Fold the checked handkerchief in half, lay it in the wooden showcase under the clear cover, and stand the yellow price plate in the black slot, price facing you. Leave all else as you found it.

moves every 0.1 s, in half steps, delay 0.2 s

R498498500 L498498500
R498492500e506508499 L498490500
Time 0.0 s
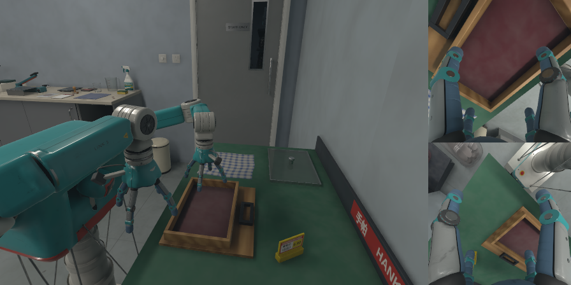C523 R460591363499600500524500597126t500427623i572500623m500572623r428500623e422548302 L494613433500600500477500403127t500573623i573500623m500427623r427500623e478569504

R496476502e516514497 L498476500e500492498
R496460502e520508500 L498460500e500482498
R498450502e518498501 L498450502e498470498
R498446500e516492505 L498446502e496464498
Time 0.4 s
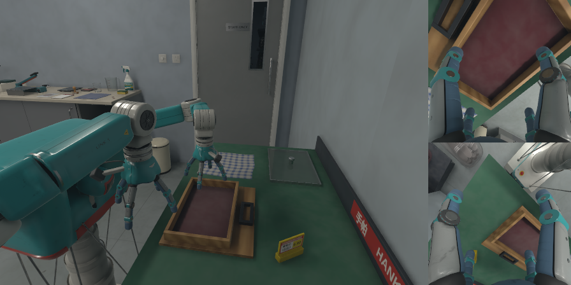C523 R459587363499600501524500597126t500427623i572500623m500572623r428500623e423550302 L494610433500600500477500403127t500573623i573500623m500427623r427500623e478568504

R498446500e513488507 L498446500e496464496
R498456500e511488507 L498454500e498468496
R500468500e512492505 L498466500e498476498
R500482500e510502503 L498484500e500486500
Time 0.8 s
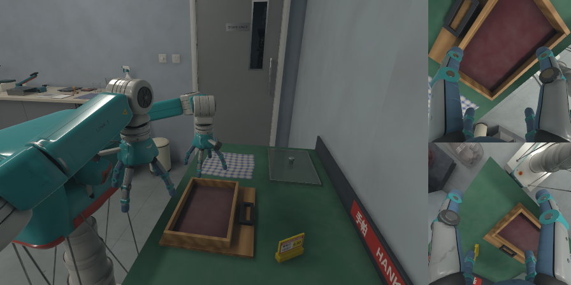C523 R459576363499600500524500597126t500427623i572500623m500572623r428500623e427548303 L493598433500600499477499403127t500573623i573500623m500427623r427500623e478561503

Re508510503 Le500496500
hold
hold
hold
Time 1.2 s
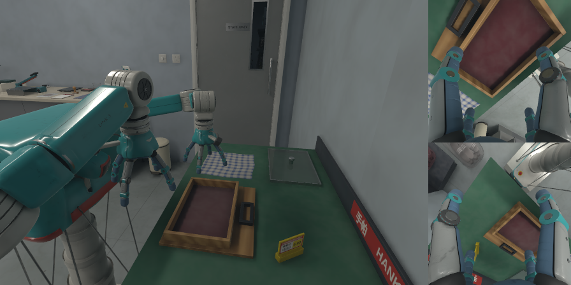C523 R460573363499600500523500597126t500427623i572500623m500572623r428500623e429548304 L493596433500600500477499403127t500573623i573500623m500427623r427500623e477557503

hold
R498498502 B498500504
B492500515
B485500530
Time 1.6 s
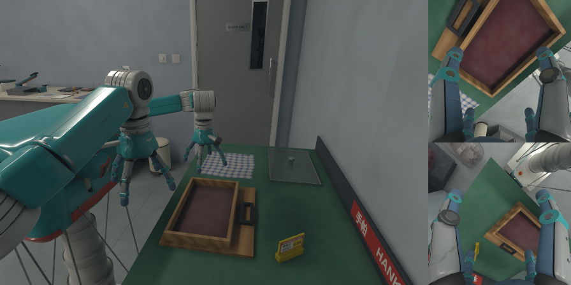C523 R460573363499600500523500597126t500427623i572500623m500572623r428500623e429548304 L493596433500600500477499403127t500573623i573500623m500427623r427500623e477557502

L493494505 B480500543
B474501555
R502498502 B469502566
B466503578
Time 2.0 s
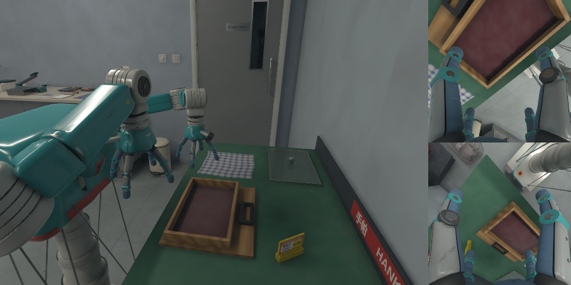C523 R456573371499600500515500599126t500427623i572500623m500572623r428500623e431548308 L484595444500600500485500401127t500573623i573500623m500427623r427500623e465557510

L495496503 B464504588
B464505596
B465506599
B467508596
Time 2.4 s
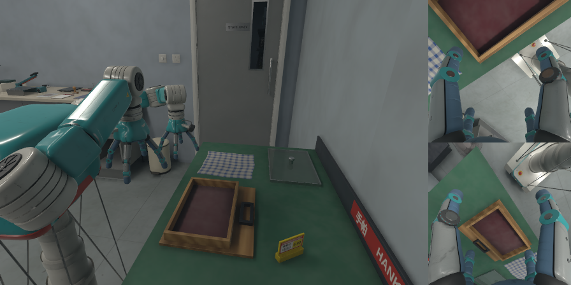C523 R449573386499600500498500600126t500427623i572500623m500572623r428500623e434548319 L464596463500600500502500400127t500573623i573500623m500427623r427500623e435557524

R500498500 B471510587
B476512578
B482514568
B489515556
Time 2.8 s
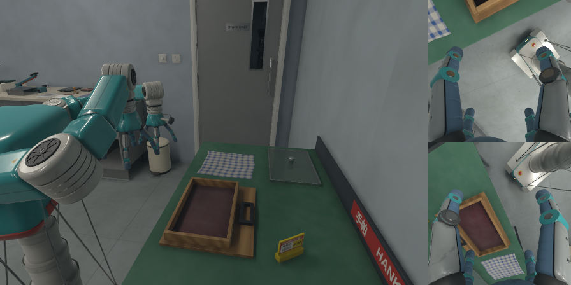C523 R440573402499600500479500598126t500427623i572500623m500572623r428500623e438548334 L440596480500600499521499402127t500573623i573500623m500427623r427500623e399557535

R501498498 B496516542
L503498499 B505518530
B517519522
B529519512
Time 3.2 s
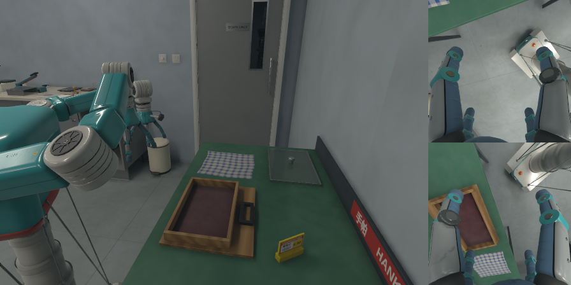C523 R437573411499600500468500595126t500427623i572500623m500572623r428500623e441548344 L428596489500600500532499405127t500573623i573500623m500427623r427500623e380557539

R506500500 B539519510
L503498497 B548519519
B555520526
L501500504 B562521533
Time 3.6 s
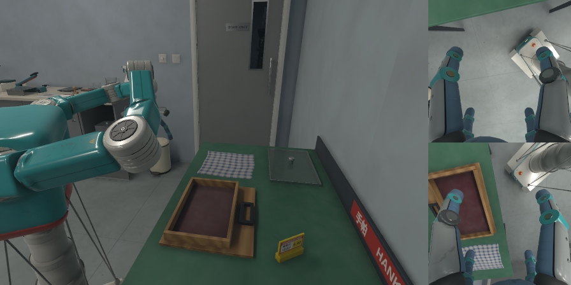C523 R449573427499600500458500591126t500427623i572500623m500572623r428500623e459548360 L432595503500600500543500410127t500573623i573500623m500427623r427500623e376557547

B566521536
B568522537
B567523535
B564524532
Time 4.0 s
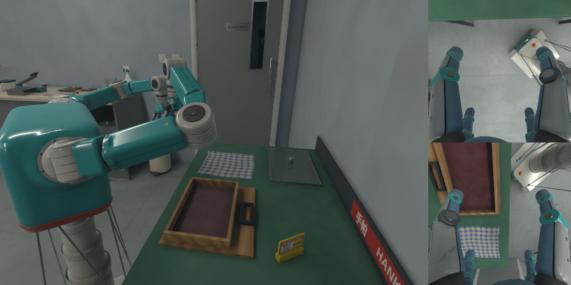C523 R471573456499600500443500582126t500427623i572500623m500572623r428500623e490548389 L442596529500600500557500418127t500573623i573500623m500427623r427500623e379557561

B559524527
B552525520
B543526512
B532527503
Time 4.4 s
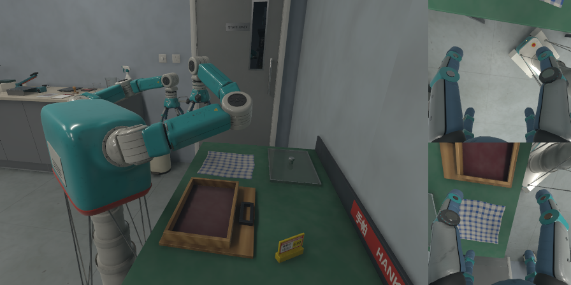C523 R487573484499600499432500573126t500427623i572500623m500572623r428500623e519548426 L447596552500600499568499427127t500573623i573500623m500427623r427500623e380557576

B521528494
hold
R498496495 L498496496 B503529471
B503528472
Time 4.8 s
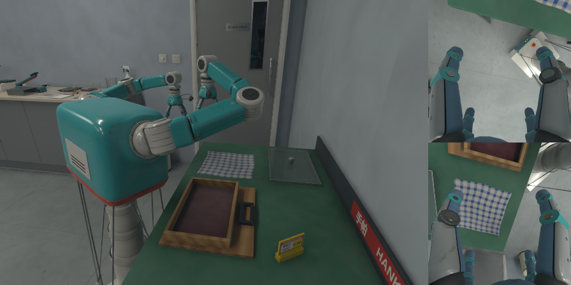C523 R495573502499600499426500567126t500427623i572500623m500572623r428500623e531548447 L450596566500600499574499433127t500573623i573500623m500427623r427500623e380557585

L501498502 B505527465
B507526444
R502498495 L502496495 B508525428
B510523418
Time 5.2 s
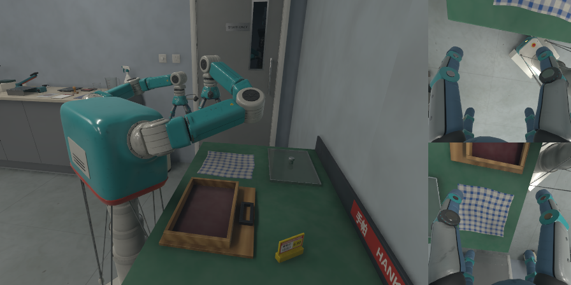C523 R499573498499600499431500572126t500427623i572500623m500572623r428500623e532548441 L458596565500600499569499428127t500573623i573500623m500427623r427500623e389557588

R499498498500502500500 B511520414
L501500502 B513518404
L502498496500502500500 B513515400
B514512404
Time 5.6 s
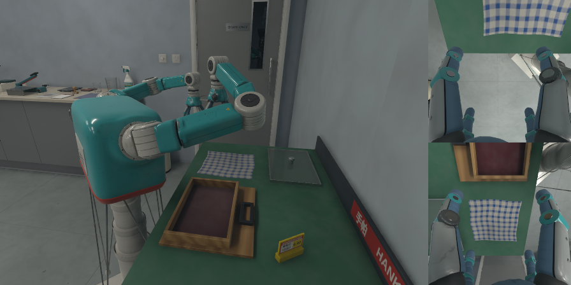C523 R507573484499600499446500584126t500427623i572500623m500572623r428500623e530548424 L479596557500600499555499416127t500573623i573500623m500427623r427500623e413557592

B514509412
R501498501 B513506419
B512503429
B511500444
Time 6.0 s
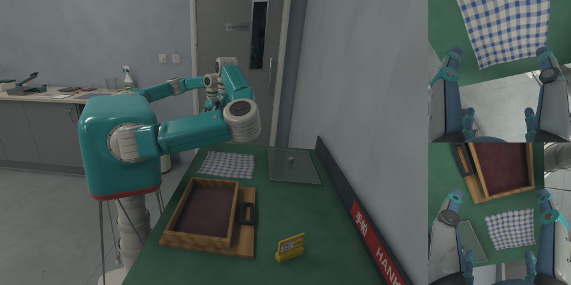C523 R512573464499600500468500595126t500427623i572500623m500572623r428500623e521548401 L503596541500600499533499406127t500573623i573500623m500427623r427500623e448557591

B510498458
B508497472
L497498501 B505495486
R495496502500498500500 L494496503
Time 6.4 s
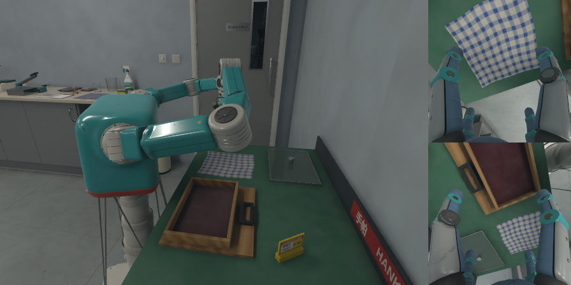C523 R514573451499600500482500598126t500427623i572500623m500572623r428500623e511548386 L517596529500600499518499402127t500573623i573500623m500427623r427500623e471557586

hold
L497498501500498500500
L501498498
R500498500
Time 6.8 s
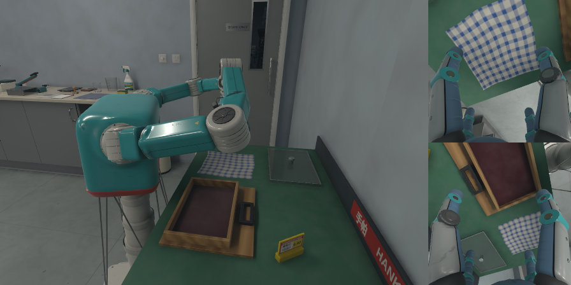C523 R515573450499600500483500599126t500427623i572500623m500572623r428500623e510548384 L518596528500600499517499401127t500573623i573500623m500427623r427500623e475557586

hold
hold
hold
hold
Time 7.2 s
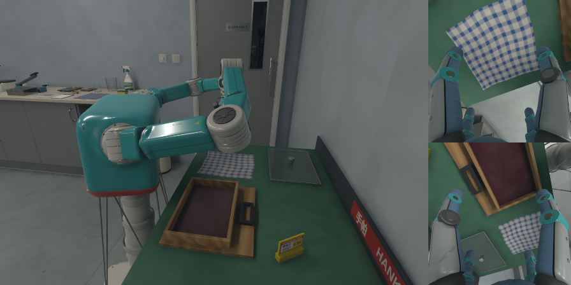C523 R515573450499600500483500599126t500427623i572500623m500572623r428500623e510548384 L518596528500600499518499402127t500573623i573500623m500427623r427500623e476557585

B500500500 E499501
E488514
E467538
E447562
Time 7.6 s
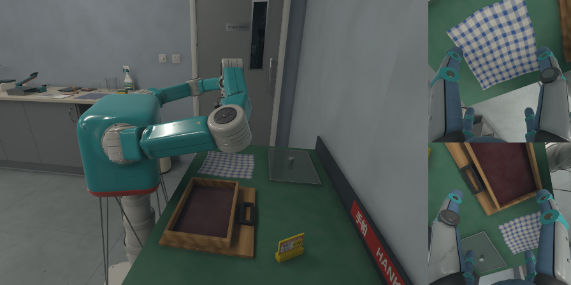C523 R516573450499600500483500599126t500427623i572500623m500572623r428500623e511548384 L519596528500600499518499402127t500573623i573500623m500427623r427500623e476557586

E441570
E455554
hold
hold
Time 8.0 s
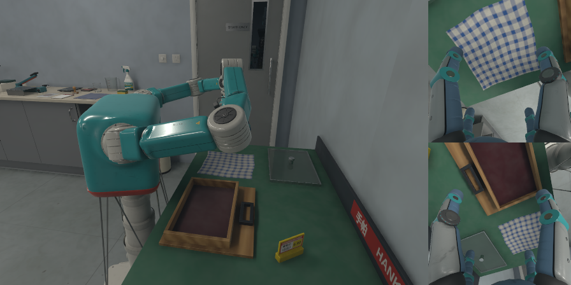C523 R515573450499600500483500599126t500427623i572500623m500572623r428500623e511548384 L519596528500600499518499402127t500573623i573500623m500427623r427500623e476557586

hold
hold
hold
hold
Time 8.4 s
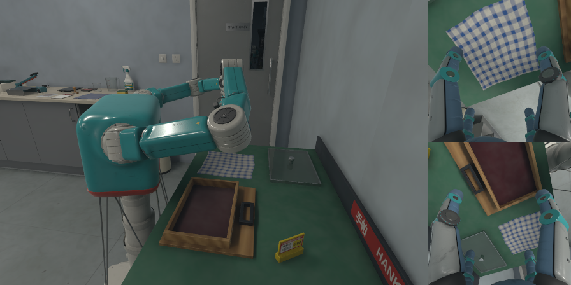C523 R515573450499600500483500599126t500427623i572500623m500572623r428500623e511548384 L518596528500600499518499402127t500573623i573500623m500427623r427500623e476557586

hold
Li502500499r498500499
Li509500496r491500496
Li514500493r486500492
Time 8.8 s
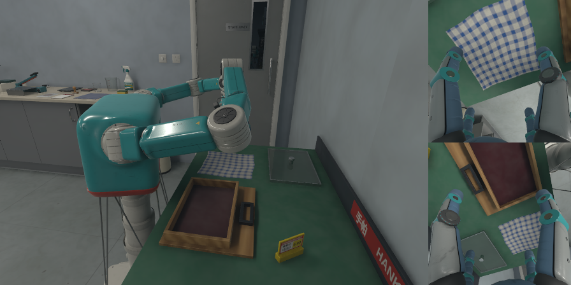C523 R515573450499600500483500599126t500427623i572500623m500572623r428500623e511548384 L518596528500600499518500402127t500573623i573500623m500427623r427500623e476557586

Li515500491r485500491
Li515500489r483500488
Li512500491
Lr493500495
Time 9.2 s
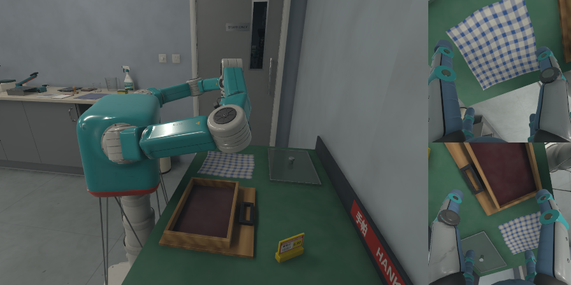C523 R515573450499600500483500599126t500427623i572500623m500572623r428500623e511548384 L518596528500600499518499402127t500573623i586500616m500427623r414500616e476557586

Lr497500498
hold
Ri503500499r497500499
Ri510500495r490500495
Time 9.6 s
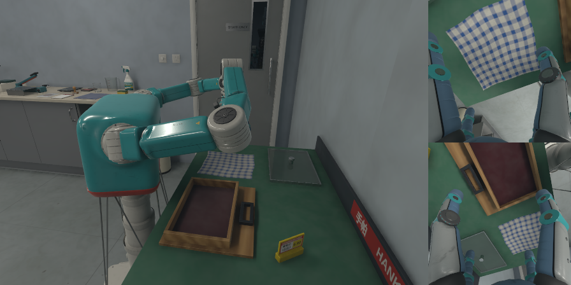C523 R515573450499600500483500599126t500427623i572500623m500572623r428500623e511548384 L518596528500600499518500402127t500573623i597500608m500427623r404500608e476557586

Ri517500491r483500491
Ri514500492r486500492
Ri511500493r489500493
Ri507500494r493500494
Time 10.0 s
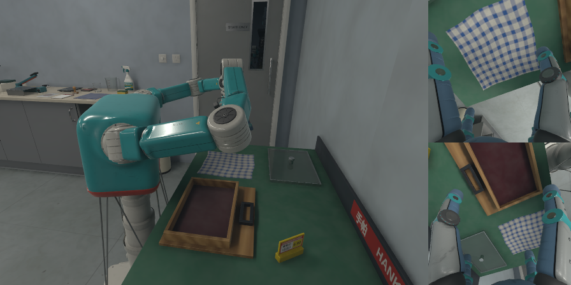C523 R515573450499600500483500599126t500427623i584500618m500572623r416500618e511548384 L518596528500600499518500402127t500573623i597500608m500427623r405500609e476557586

Ri507500494r493500494
Ri504500497r496500497
Rt500502500i505500496m500499500r495500496 Lt500498500m500502500
R497508514500492500500t500510500m500490500e501496506 L501502506500492500500t500490500m500510500
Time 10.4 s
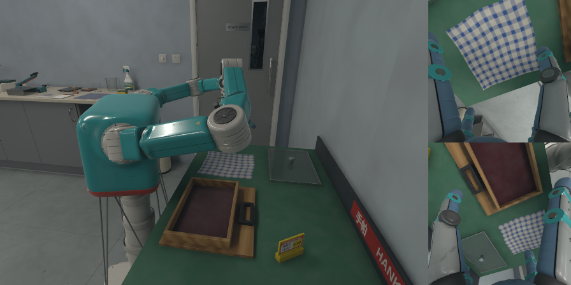C523 R515573450499600500483500599126t500427623i592500612m500572623r408500612e511548384 L518596528500600499518499402127t500573623i597500608m500427623r405500609e476557586

R497526532500478498500t500512500m500488500e500486516 L502512517500478500500t500488500m500512500
R498542553500464498500t500511500m500489500e502480529 L506522528500466500500t500489500m500511500
R499556567500454498500t500508499m500490499e505486542 L507526534500456500500t500492500m500511500
R499564576500450498500t500506500m500489500e513512560 L510530539502448498500t500494500m500511500
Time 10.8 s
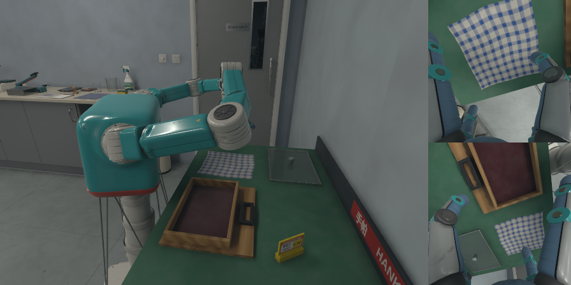C523 R515577455499600500472500596111t500438623i595500609m500562624r405500609e511547386 L519598531500600499529500404112t500562623i597500608m500438624r405500609e475558587

R498568582500446498500t500505500m500489500e517536571 L511534541502446498500t500495500m500511500
R497570584500444500500t500505500m500495500e514544575 L511534543500444500500t500495500m500509500
R498572582500444500500t500507500m500496500 L509534543500444500500t500494500m500504500
R496570581500444498500t500508500m500496500 L509532543500444498500t500493500m500503500
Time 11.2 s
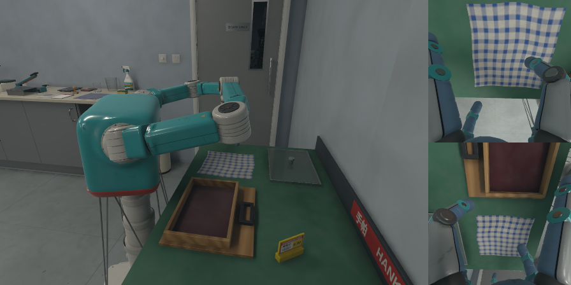C523 R515593472500600500437500577092t500445623i596500609m500550623r404500609e513549399 L522606540500600500563500423092t500554624i597500608m500450623r405500609e472561591

R496572581500444498500t500501500m500492499 L511532541500444500500t500499500m500507499
R498572580500446500500t500496500m500499500 L511536541500448500500t500503500m500501500
R498576573500448500500t500501500m500499500 L510544539500450498500t500498500
R498582555500462498500m500501500 L506560528500462500500m500498500
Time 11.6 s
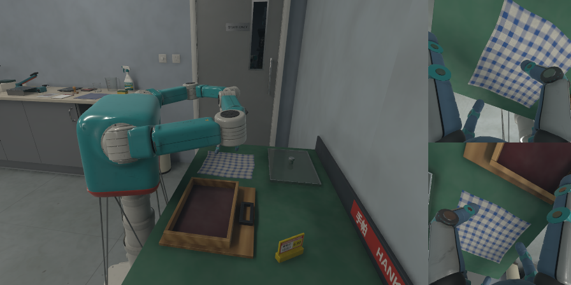C523 R515609491500600500410500544080t500451623i596500609m500545623r404500609e514559416 L525613549500600500590500456081t500549624i597500608m500456623r405500609e469564595

R497590532500478498500t500505500 L503574515500478500500t500495500
R499582512502490500500t500510499i499500500m500485498r501500500 L501574504500490500500t500490499i498500501m500517497r501500500
R499564504502496500500t500502500i500500499m500501500r500500499 L498562502t500500499i499500501m500500499r500500499
R498538500i501500499m500503500r499500499 L498538500t500501499i500500499m500497500r498500498
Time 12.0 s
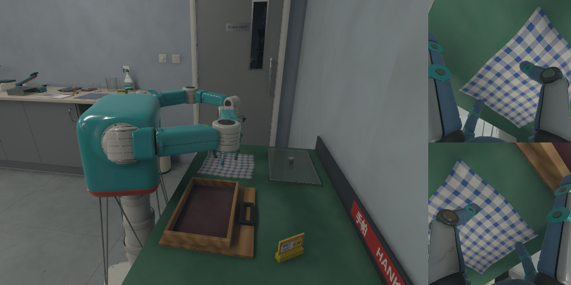C523 R515628501500600500402500521078t500453623i596500609m500545623r404500609e511570429 L526628555499600500598501480079t500546624i597500608m500455623r405500609e467571597

Ri502500498r498500498 L498512500500502498500t500503500
Rt500498500i502500498r498500498 Lr497500497
Ri503500497m500501500r497500497 Lr497500497
Ri502500498r498500498 Li502500498r497500497
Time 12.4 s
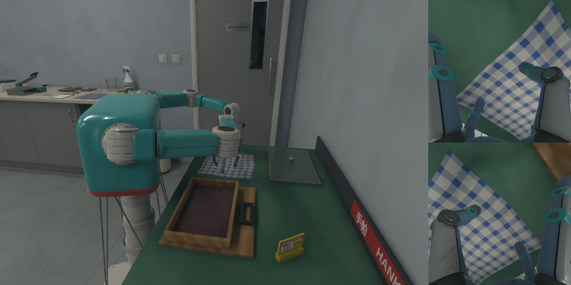C523 R515636501500600500402500520076t500455623i593500611m500545623r407500611e510575429 L526636555500600500598500480077t500545623i595500610m500456623r406500611e467575596

Ri502500498r498500498 Li502500498
Li502500498
R496494499i504500496r496500496 L497494497i502500498
Li504500496
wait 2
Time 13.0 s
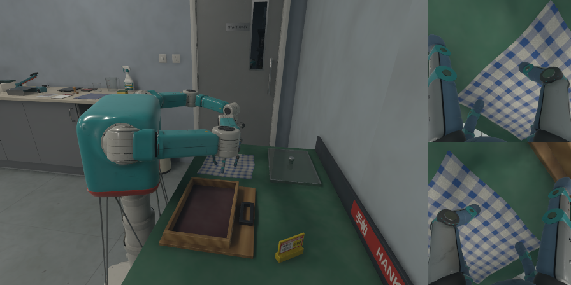C523 R515635501500600500402500520078t500454623i592500613m500546623r408500613e510575429 L526635555500600500598500480078t500545623i592500613m500454623r407500611e467575596

R498512502 L501512506
R495530503 L504528511
R495538503 L503534507
R498536502 L501532504
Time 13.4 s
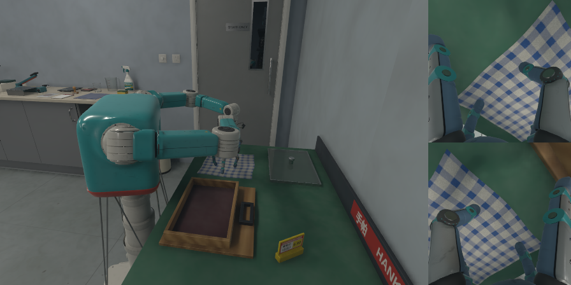C523 R514637501500600500402499520078t500454623i592500612m500546623r408500612e510576429 L526637555500600500598500480078t500545623i592500612m500454623r406500611e466576597

R496530499 L500526502
R498520502 L498518500
R498516500 L498514500
R498512500 L498510500
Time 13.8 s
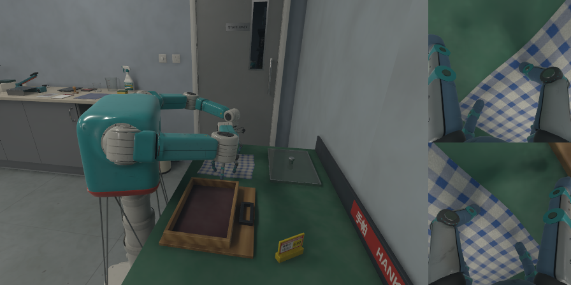C523 R514645502500600500402499520078t500454623i592500612m500546623r408500612e509581430 L527644556500600500598500480078t500545623i592500612m500454623r406500611e466579596

L498504500
R500502500
hold
Rm500500501
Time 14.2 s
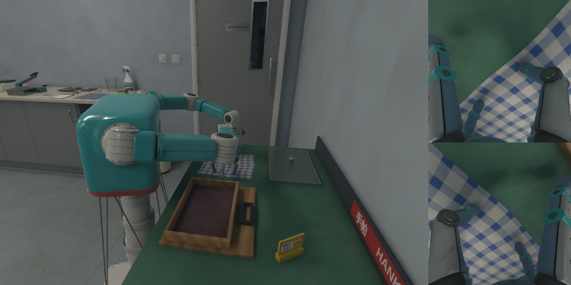C523 R514647502499600501402499520078t500454623i592500612m500545622r408500612e509582430 L526647556500600500598500480078t500545623i592500612m500454623r406500611e466581596

R498502500
L500500500
L500504500
Rm500501501 L498504500
Lt500501500m500501501
hold
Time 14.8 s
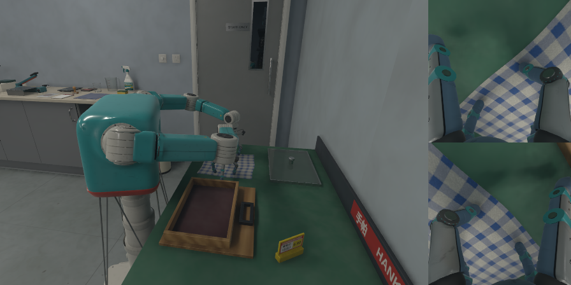C523 R514647502499600501402499520077t500454623i592500612m500545623r408500612e509582430 L527647556500600500598500480078t500545623i592500612m500454623r406500611e467581595

hold
R500502500500500500500t500505500m500495501 Lt500495500m500505500
R500502500500500502500 L498502500500500500500
R500502500500500502500m500495500
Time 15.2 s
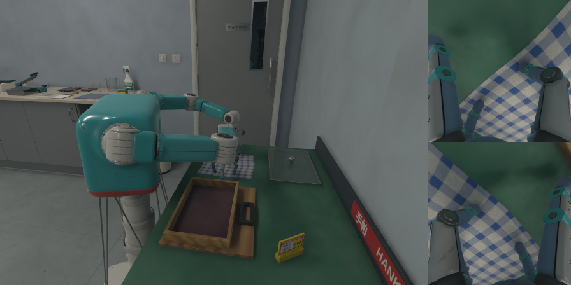C523 R514647502499600501402499520077t500454623i592500612m500545623r408500612e509582430 L527647556500600500598500480078t500545623i592500612m500454623r406500611e467581595

Rt500505500 Lt500495500m500505500
R498504500t500505500m500495500 Lt500495500m500505500
Rt500501500m500495500 Lt500495500
Lt500495500
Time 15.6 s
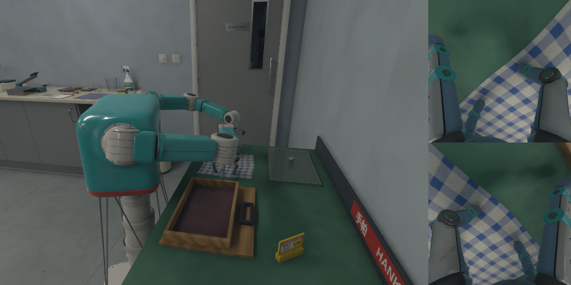C523 R514647502498600501402498520073t500456623i592500612m500542623r408500612e509582430 L527647556500600500598500480074t500543623i592500612m500456623r406500611e467581595

Lt500495500m500505500
Rt500501500m500495500 Lt500495500r497500498
Rt500501500 Lt500495500m500501500
Rm500495500 Lt500495500
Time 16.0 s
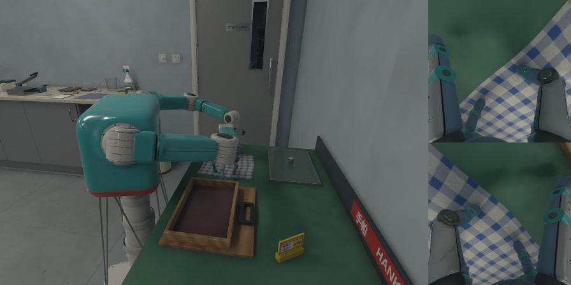C523 R514647502498600501402498520073t500455623i592500612m500542623r408500612e509582430 L527647556500600500598500480070t500540623i592500612m500457623r406500611e467581595

Rt500502500m500497500 Lt500494499
Rt500506500i503500498m500492499r497500498
Rt500510499i499500500m500486498r501500500 Lt500494499
Ri496500503r504500503 L498502502500500502500t500495500
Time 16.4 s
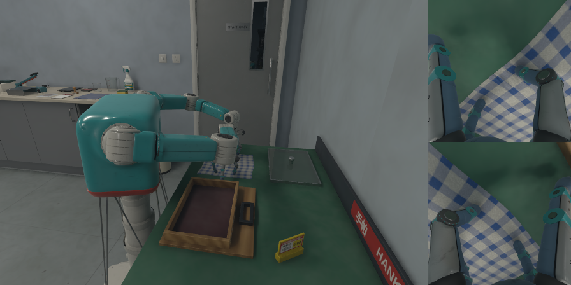C523 R514647502498600501402498520073t500455623i592500612m500541623r408500612e509582430 L527647556500600500598500480069t500539624i592500612m500457623r404500609e467581595

Rt500511499i495500504m500489498r505500504
Rt500512498i495500504m500492498r505500504
Rt500512499i494500504m500494499r506500504 Lt500495500
Rt500511499m500495499 Lt500495500
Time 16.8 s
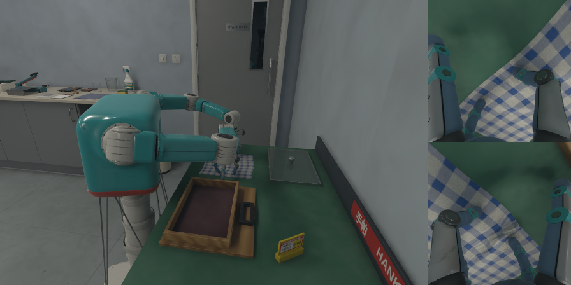C523 R515647502499600501402499520055t500459623i590500614m500528621r410500614e509582430 L527647556500600500598500480064t500534623i592500612m500458623r404500609e467581595

Rt500510499i496500503m500495499r504500503 Lt500498499m500502500
Rt500510498i495500503m500495499r505500503 Lt500494498i503500497m500508499r502500501
Rt500509498i496500502r504500502 Lt500491497i499500500m500513498r505500504
Rt500508499i499500500m500496500r501500500 Lt500491498i497500502m500513498r505500504
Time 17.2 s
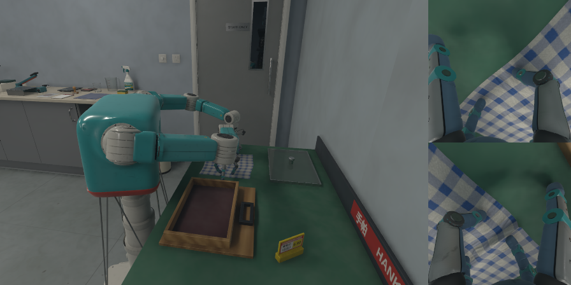C523 R515647502499600501402499520042t500467622i584500618m500522620r416500618e509582430 L527647556500600500598500480063t500534623i592500612m500458623r404500609e467581595

Ri499500500m500496500r501500500 Lt500492498i496500503m500511498r505500504
Rt500506500i497500501r503500501 Lt500494499i497500502m500509499r505500504
Rt500507499i496500502m500496499r504500502 Lt500494499m500507499r505500504
Rt500507499i496500502r504500502 Lt500494499i499500500m500506499r506500504
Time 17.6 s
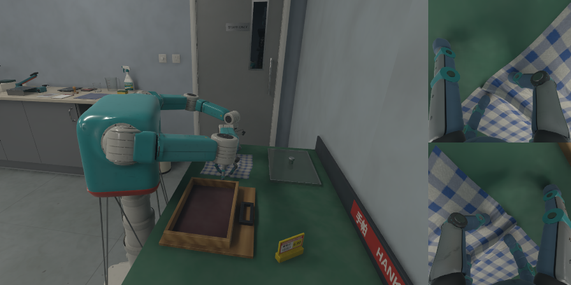C523 R515647502499600501402498520032t500472622i581500619m500518620r419500619e509582430 L527647556499600500598501480041t500524621i586500617m500471621r409500613e467581595

Rt500507498i497500502m500496499r503500502 Lt500495500m500505500r506500504
Rt500506499 Lt500496500m500504500r506500503
R494502501500500500500m500497500 Lt500496500m500504500r506500503
Rt500504500 Lt500495499m500504499r506500503
